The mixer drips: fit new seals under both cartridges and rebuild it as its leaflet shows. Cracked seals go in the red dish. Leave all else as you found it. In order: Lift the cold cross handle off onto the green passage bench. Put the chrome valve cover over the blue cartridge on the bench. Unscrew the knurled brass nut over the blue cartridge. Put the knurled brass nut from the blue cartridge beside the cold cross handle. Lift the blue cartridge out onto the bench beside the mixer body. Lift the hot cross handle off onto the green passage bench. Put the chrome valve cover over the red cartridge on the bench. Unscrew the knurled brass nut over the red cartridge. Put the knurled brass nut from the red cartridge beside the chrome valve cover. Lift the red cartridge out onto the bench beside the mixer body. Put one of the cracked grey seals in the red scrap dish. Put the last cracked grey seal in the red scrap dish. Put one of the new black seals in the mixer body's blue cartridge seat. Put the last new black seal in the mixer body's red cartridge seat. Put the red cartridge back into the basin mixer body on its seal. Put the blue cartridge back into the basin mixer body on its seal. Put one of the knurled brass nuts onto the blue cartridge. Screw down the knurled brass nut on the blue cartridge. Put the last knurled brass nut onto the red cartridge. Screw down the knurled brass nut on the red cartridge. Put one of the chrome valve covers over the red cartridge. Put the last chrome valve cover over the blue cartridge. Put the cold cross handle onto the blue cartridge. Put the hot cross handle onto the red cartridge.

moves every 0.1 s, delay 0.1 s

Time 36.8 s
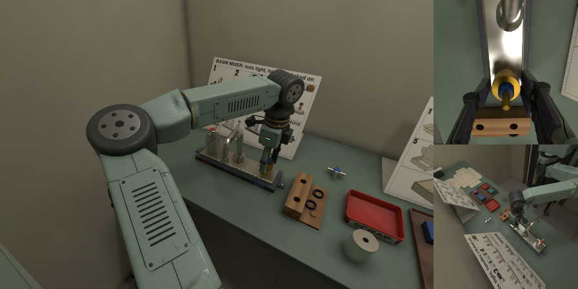C539 R540612363500600500563500578048e463553316 E531540

R500500500500556500500
R500500500500556500500
R500500500500556500500
R500501500500557500500
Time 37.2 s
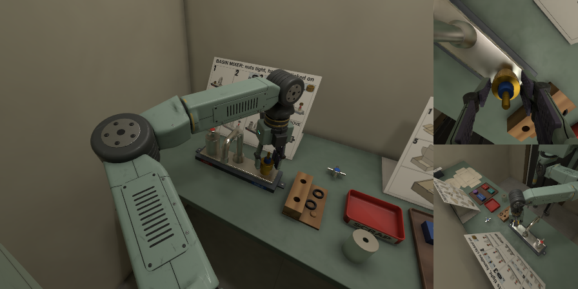C539 R540612363500600500600500509048e463558317 E531540

R501500500500555500500
R500500500500555500500e501513504
R500500500500557500500
R500501500500556500500
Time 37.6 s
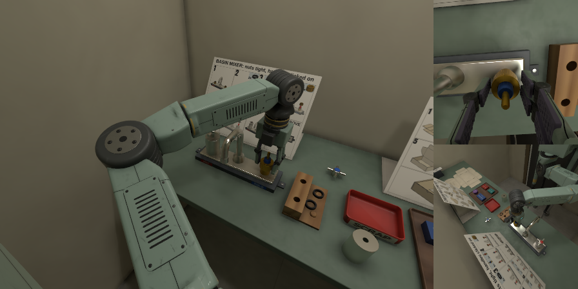C539 R540612363500600500575500434048e463563319 E531540

R500500500500556500500
R500500500500556500500e501497500
R500500500500555500500e501492499
R500500500500556500500
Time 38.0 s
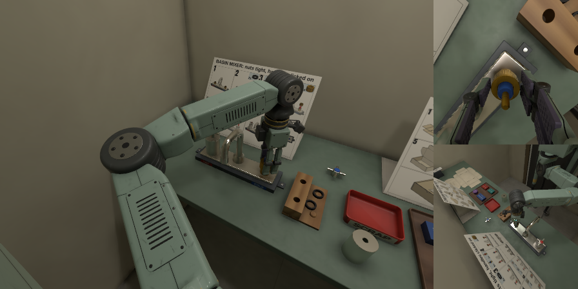C539 R540612363500600500504500400048e463566319 E531540

R500500500500556500500
R500500500500557500500
R500500500500557500500e500495499
R500500500500556500500
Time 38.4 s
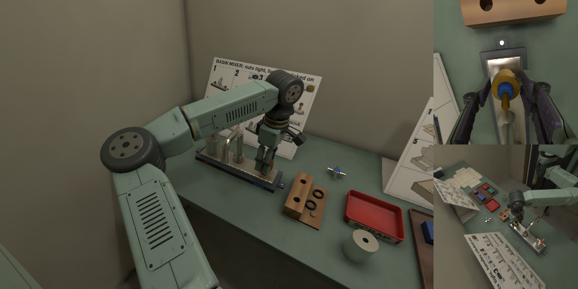C539 R540612363500600500431500428048e463567319 E531540

R500500500500556500500
R500501500500556500500
R500500500500556500500
R500499500500556500500
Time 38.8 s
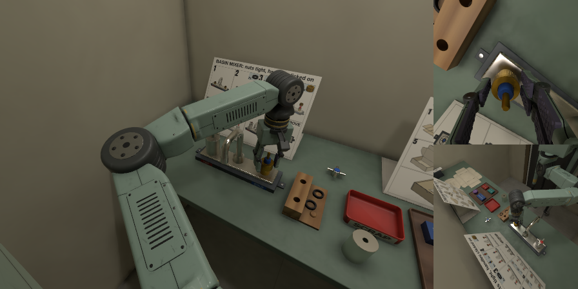C539 R540612363500600500400500500048e463567319 E531540

R500500500500543500500
R500500500500522500500
R500500500
hold
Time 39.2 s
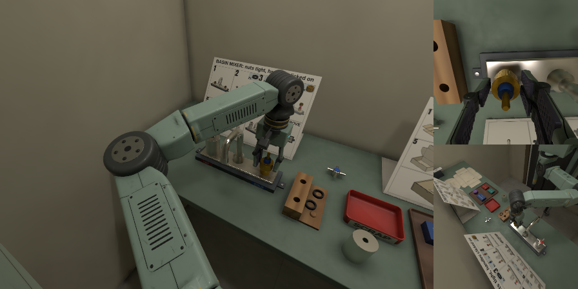C539 R540612363500600500418500557048e463569320 E531540

R500500500500499500477
R500500500
hold
hold
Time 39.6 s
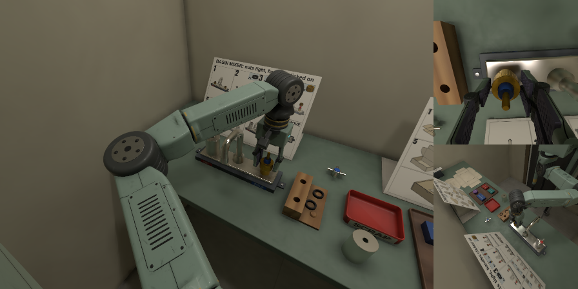C539 R540612363500600500418500557045e463569320 E531540

hold
hold
hold
hold
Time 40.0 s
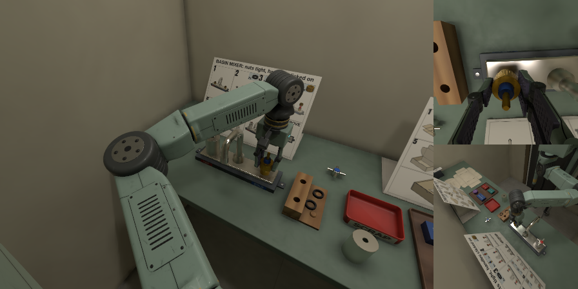C539 R540612363500600500417500556039e463569320 E531540

hold
hold
R500500500500478500500e499477495
R500500500500456500500
R500500500500445500500
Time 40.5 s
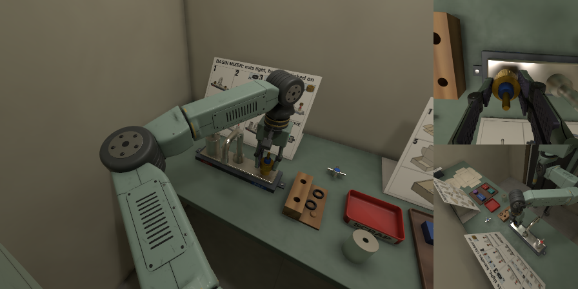C539 R541612363500600500408500539039e463566319 E531540

R500500500500443500500
R500500500500444500500
R499500500500443500500
R499500500500444500500
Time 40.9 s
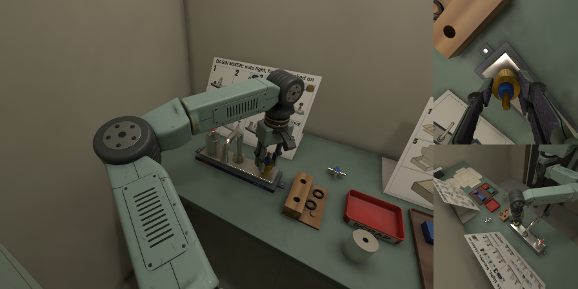C539 R541612363500600500408500461039e463559318 E531540

R499500500500444500500e500493498
R499500500500444500500
R499500499500444500500
R499500499500444500500
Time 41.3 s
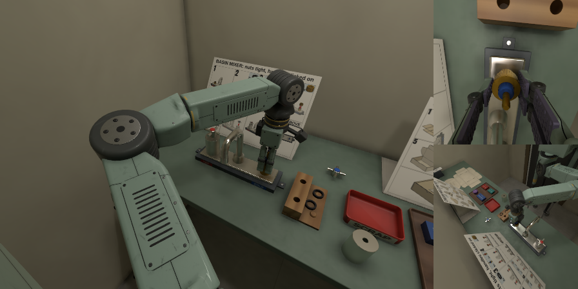C539 R541612364500600500464500407039e463556317 E531540

R499500499500443500500
R499500499500444500500
R499500499500443500500e501494498
R500500499500444500500e499504501
